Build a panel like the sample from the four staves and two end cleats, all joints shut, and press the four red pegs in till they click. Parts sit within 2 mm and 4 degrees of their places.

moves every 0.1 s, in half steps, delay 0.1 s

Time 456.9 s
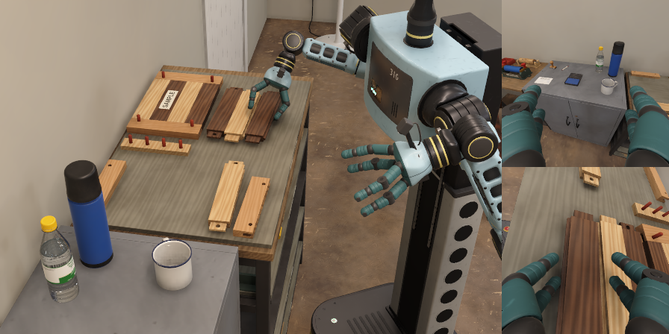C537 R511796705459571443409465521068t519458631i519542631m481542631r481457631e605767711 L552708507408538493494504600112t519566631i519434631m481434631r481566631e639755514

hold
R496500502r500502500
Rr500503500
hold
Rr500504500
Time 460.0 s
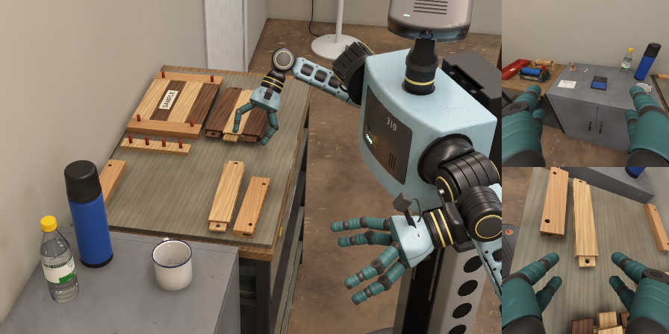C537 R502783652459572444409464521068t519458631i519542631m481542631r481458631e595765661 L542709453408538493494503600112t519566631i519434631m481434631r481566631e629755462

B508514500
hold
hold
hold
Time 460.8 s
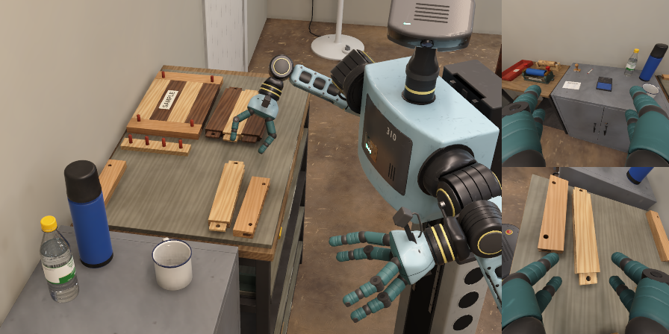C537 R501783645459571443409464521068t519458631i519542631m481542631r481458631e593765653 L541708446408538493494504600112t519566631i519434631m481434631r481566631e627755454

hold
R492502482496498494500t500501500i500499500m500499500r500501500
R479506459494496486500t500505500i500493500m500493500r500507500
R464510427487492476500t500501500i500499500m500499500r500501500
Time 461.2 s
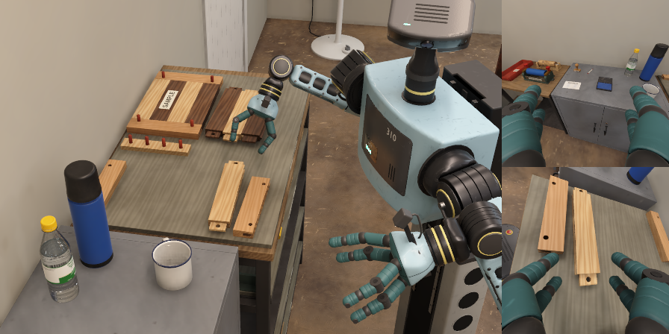C537 R500783643460571442408466521067t519458631i519542631m481542631r481458631e591765654 L541708446408538493494504600112t519566631i519434631m481434631r481566631e627755454

R452512405483490466500t500501500i500499500m500499500r500501500
R445514391481490462500
R443516389481490460500i500501500
R454514407485492468500
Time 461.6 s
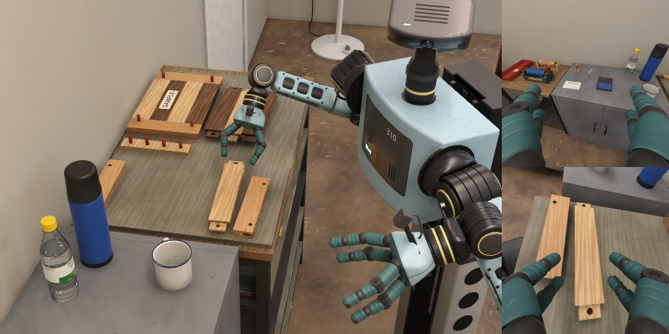C537 R494785630474572435403482519063t519460631i519539631m481540631r481461631e581766659 L541708446408538493494504600112t519566631i519434631m481434631r481566631e627755454

R466510429489494474500
R481504456
R491502478496498492500
hold
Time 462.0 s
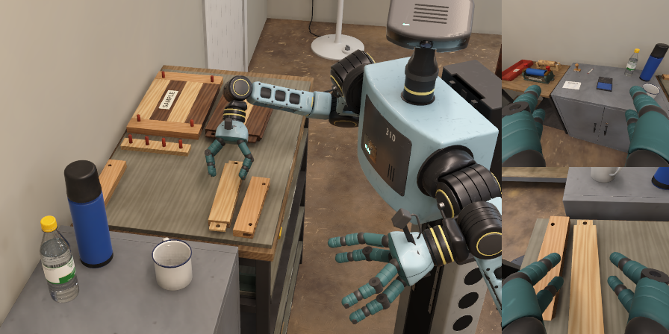C537 R487787616488570430401499515064t519460631i519540631m481540631r481461631e568767661 L541708446408538493494504600112t519566631i519434631m481434631r481566631e627755454

R500500500498500500500
hold
hold
hold
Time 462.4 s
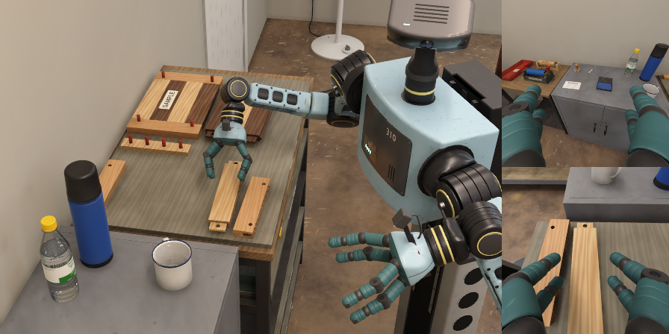C537 R487787616489569429401500515064t519460631i519540631m481540631r481461631e567767661 L541708446408538493494504600112t519566631i519434631m481434631r481566631e627755454

R502512492
R500528486
R500546482
R500556484
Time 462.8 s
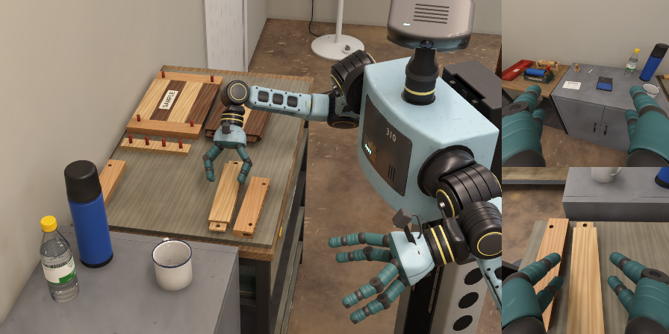C537 R487789614489569429401500515064t519460631i519540631m481540631r481461631e567767660 L541708446408538493494504600112t519566631i519434631m481434631r481566631e627755454

R500554490
R502546496
R502528500
hold
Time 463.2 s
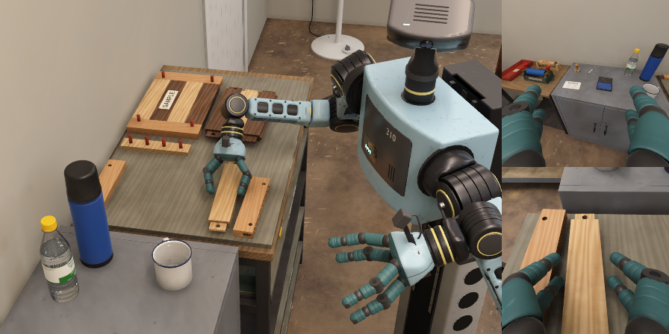C537 R487798612489569429401500515064t519460631i519540631m481540631r481461631e568769658 L541708446408538493494504600112t519566631i519434631m481434631r481566631e627755454

hold
Rr500499500
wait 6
Rt500505500i500490500m500490500r500510500
hold
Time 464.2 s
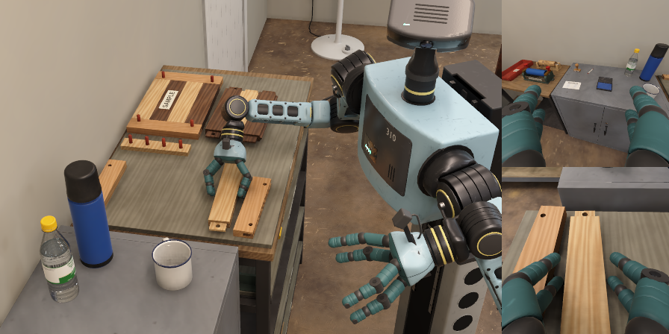C537 R487799612489569429401500515064t519460631i519540631m481540631r481460631e568769658 L541708446408538493494504600112t519566631i519434631m481434631r481566631e627755454

Rt500505500i500495500m500495500r500505500
Rt500505500i500495500r500505500
Rt500505500m500501500r500499500
Rt500502500i500499500m500499500r500501500
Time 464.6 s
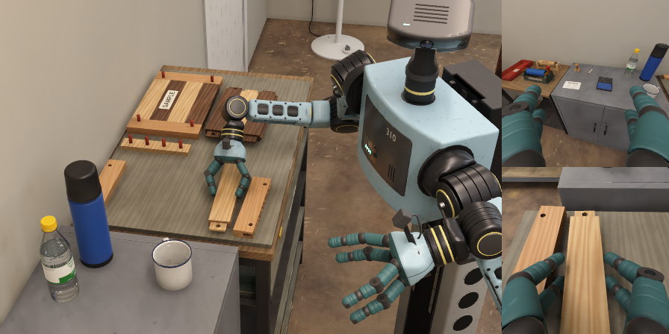C537 R487799612489569429401500515049t519467631i519532631m481534631r481467631e568769658 L541708446408538493494504600112t519566631i519434631m481434631r481566631e627755454

Rt500507499i500488498m500486498r500513498
Rt500516496i500474492m500471492r500528492
Rt500523493i500464485m500461485r500539485
Rt500496501i500508501m500497500r500502500
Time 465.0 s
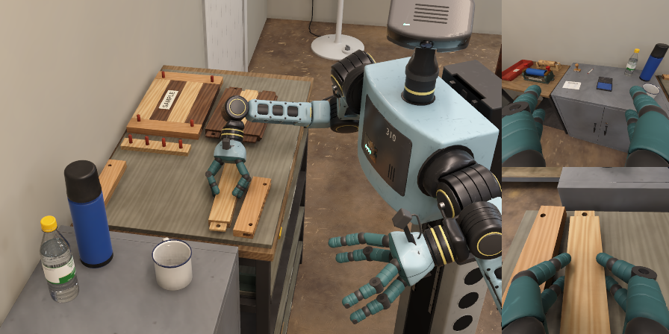C537 R487799612489569429401500515022t519478629i519516628m481532631r481469631e568769658 L541708446408538493494504600112t519566631i519434631m481434631r481566631e627755454

Rm500497500r500502500
Ri500525508
Rm500495499r500504500
Rm500494499r500505500
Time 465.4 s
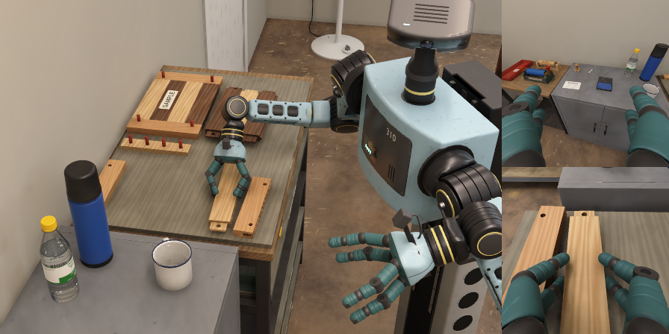C537 R487799612489569429401500515039t519471631i519526630m481533631r481467631e568769658 L541708446408538493494504600112t519566631i519434631m481434631r481566631e627755454

Rr500506500
Rm500493499r500507500
R500496502r500508499
R502478502m500492499r500508499
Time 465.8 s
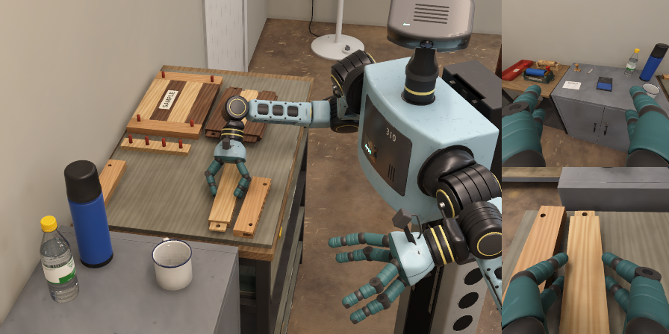C537 R487799612489569429401500515043t519470631i519529631m481532631r481467632e568769658 L541708446408538493494504600112t519566631i519434631m481434631r481566631e627755454

R500454502r500509499
R498432502500504502500m500491499r500509499
R492420502500508500500r500510498
R480432506500518500500m500490499
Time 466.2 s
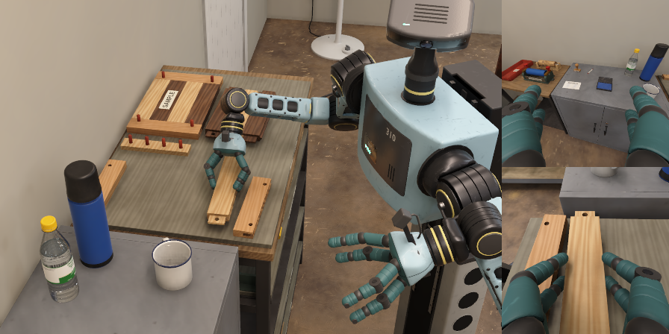C537 R486790613488570429401500517043t519470631i519529631m481533631r481468632e567768660 L541708446408538493494504600112t519566631i519434631m481434631r481566631e627755454

R466452511500528500500m500489499r500511498
R454474515500538500500
R444488517498544500500m500488498r500511498
R440494519498548502500m500487498
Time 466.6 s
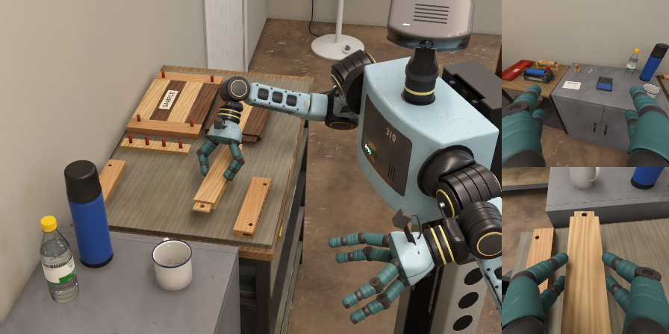C537 R479784615475570433406500535043t519470631i519529631m481533632r481468631e565768659 L541708446408538493494504600112t519566631i519434631m481434631r481566631e627755454

R438498520500550502500r500512498
R441498521500550502500m500486497
R443498521500550500500m500485497
R447500523500552500500r500513498
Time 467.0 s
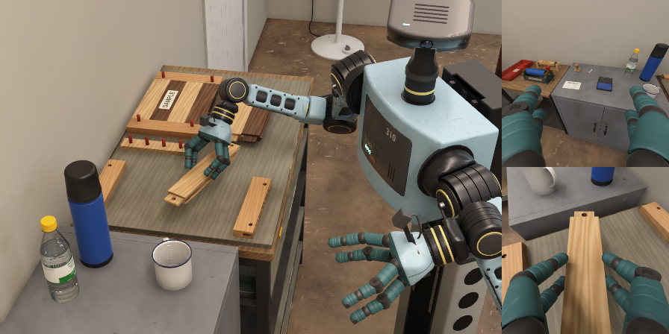C537 R470784618459569440417500556043t519470631i519529631m481533632r481468631e564769658 L541708446408538493494504600112t519566631i519434631m481434631r481566631e627755454

R451500525500552500500m500485497
R455498527500552502500m500484496r500514497
R459498527502550502500
R465498529502550502500m500483496r500515497
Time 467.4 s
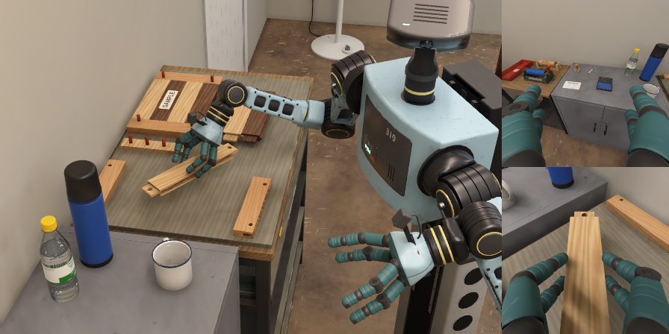C537 R461784622444569454437500578043t519470631i519529631m481532632r481468631e563771655 L541708446408538493494504600112t519566631i519434631m481434631r481566631e627755454

R469498531502550500500
R473498533500552500500m500483496r500516497
R477498535500552500500m500482496
R483498534500552502500
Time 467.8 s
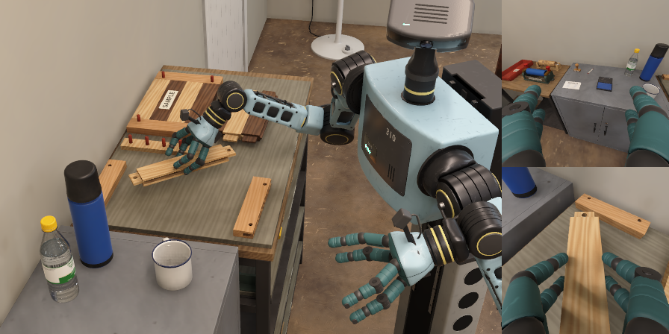C537 R454784628433570475465500594043t519470631i519529631m481532631r481468631e562774650 L541708446408538493494504600112t519566631i519434631m481434631r481566631e627755454

R489498536500550502500r500517496
R493498540500550502500m500481495
R499500542500550500500r500518496
R505500544500550500500m500480495
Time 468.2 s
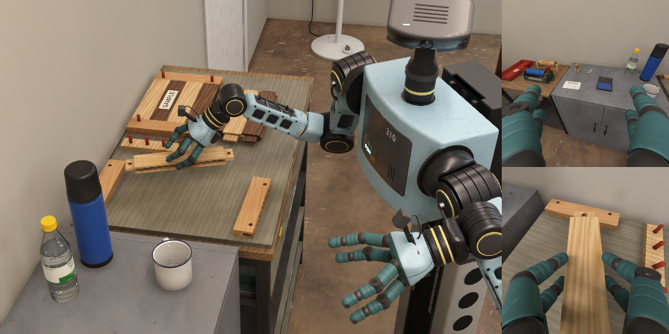C537 R452784634428569492489500599043t519470631i519529631m481532631r481468631e562776646 L541708446408538493493504600112t519566631i519434631m481434631r481566631e627755454

R511498546502552500500r500519496
R517498548502552500500m500480495
R525498549502552500500m500479495r500519495
R531498553500550500500r500520495
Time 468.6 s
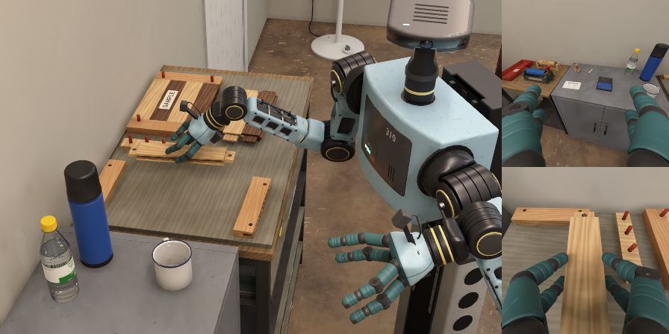C537 R454784643430569516521500598043t519470631i519529631m481532631r481468631e562779639 L541708446408538493493504600112t519566631i519434631m481434631r481566631e627755454

R537498555500550500500m500478494e509508476
R543500559500550500500r500521495e511508480
R550500561500552500500e513506480
R558500563500552498500m500477494e515506478
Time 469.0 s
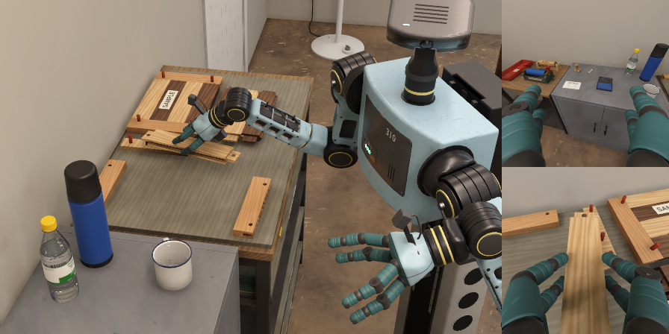C537 R460784651435569532545500589043t519470631i519529631m481532631r481468631e563780636 L541708446408538493494504600112t519566631i519434631m481434631r481566631e627755454

R564500564502552498500r500522495e517506480
R570500566502550498500r500522494e519504480
R574500568502550498500m500476493e520504482
R578500568500550500500r500523494e520504484
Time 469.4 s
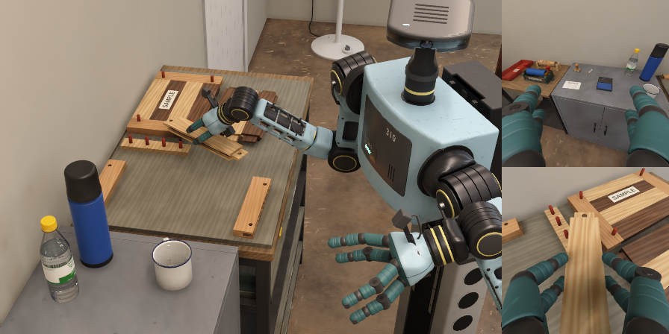C537 R470784662447569549568500573043t519470631i519529631m481532631r481468631e566781633 L541708446408538493494504600112t519566631i519434631m481434631r481566631e627755454

R582500570500552500500e520502486
R586500572500552498500m500475493e520502486
R590500574500552498500r500524494e520500488
R596500576500552498500e522500489
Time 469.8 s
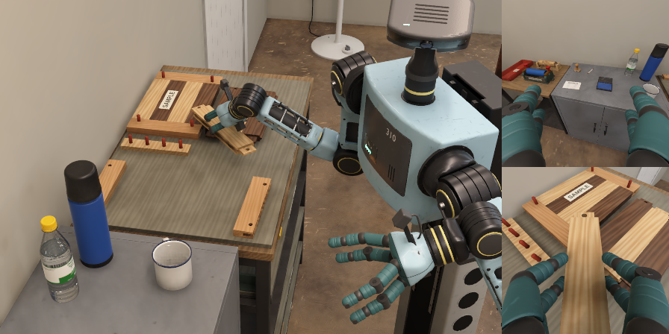C537 R485784675465569563588500548043t519470631i519529631m481532631r481469631e571782629 L541708446408538493494504600112t519566631i519434631m481434631r481566631e627755454

R600500578500552498500m500474492e522500491
R606500579500550498500r500525493e522500491
R608500579502550498500m500473492e520500494
R612500579500552498500e518498498
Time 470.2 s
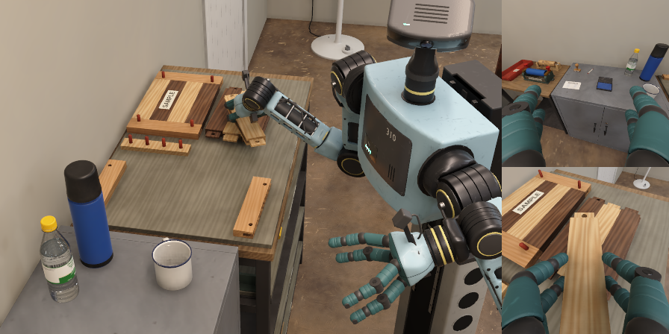C537 R500784686482570570597501525043t519470631i519529631m481532631r481469631e573782628 L541708446408538493494504600112t519566631i519434631m481434631r481566631e627755454

R612500581500552498500r500526493e514498502
R614500581500552498500m500472492e510498506
R612502579500550498500m500472491e508498508
R598516568500542498500e510498504
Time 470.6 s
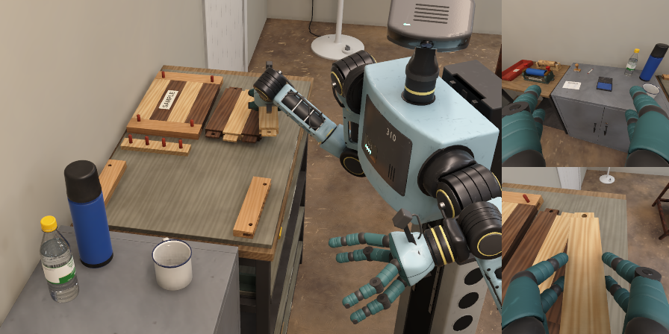C537 R521784701505570572600500492043t519470631i519529631m481532631r481469631e576782628 L541708446408538493494504600112t519566631i519434631m481434631r481566631e627755454

R577532554500534498500r500527492e512498496
R551548535500522498500m500471491e514500490
R528552519
R512540508r500528492
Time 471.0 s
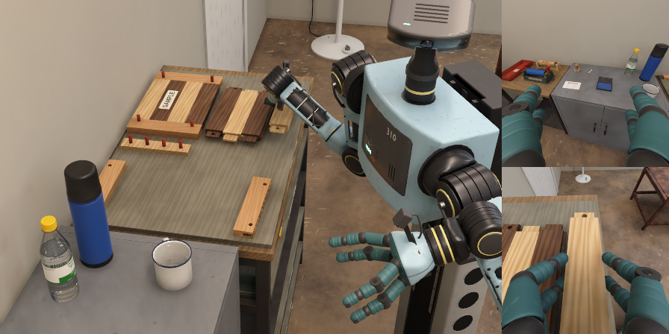C537 R530789708516570570598500478043t519470631i519529631m481531631r481469631e577781628 L541708446408538493494504600112t519566631i519434631m481434631r481566631e627755454

R506522502500502500500m500470490
hold
Rr500529491
Rm500469490
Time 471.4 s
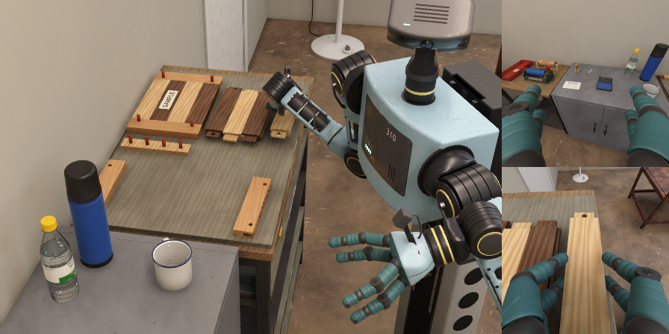C537 R531793708517570570597500476043t519470631i519529631m481531631r481469631e579781626 L541708446408538493494504600112t519566631i519434631m481434631r481566631e627755454

hold
R498506500r500530491
R496518500
R494528500500498500500m500468489
R496532500r500531491
R498526500
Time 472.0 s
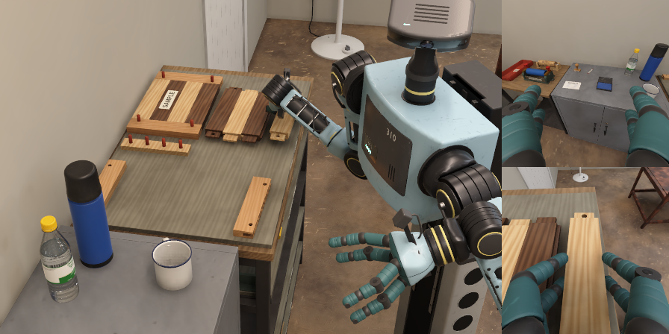C537 R531796708517569570597500477043t519470631i519529631m481531631r481469631e579782625 L541708446408538493494504600112t519566631i519434631m481434631r481566631e627755454

R500516500m500467489r500531490
hold
Rm500467488r500532490
hold
